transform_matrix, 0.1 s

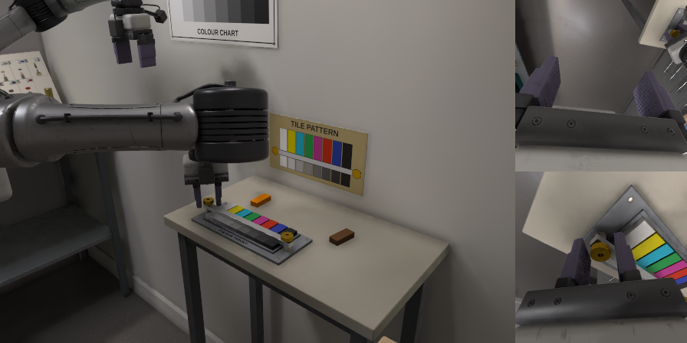R 434 -265 44, 0 -1 -100, 78 -63 0, 32. L 449 -11 331, 0 0 -100, 0 -100 0, 94. Base. Camera -92 -922 464, 67 63 -39, 68 -73 -3
right matrix: 0.631 0.776 -0.003 0.434 0.776 -0.631 -0.008 -0.265 -0.008 0.003 -1.000 0.044; gripper: 0.032
left matrix: 1.000 0.000 0.000 0.449 0.000 -1.000 0.000 -0.011 0.000 0.000 -1.000 0.331; gripper: 0.094
base: 0.000 0.000 0.000

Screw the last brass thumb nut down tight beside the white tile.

right matrix: 0.637 0.771 -0.002 0.434 0.771 -0.637 -0.009 -0.265 -0.008 0.004 -1.000 0.043; gripper: 0.026
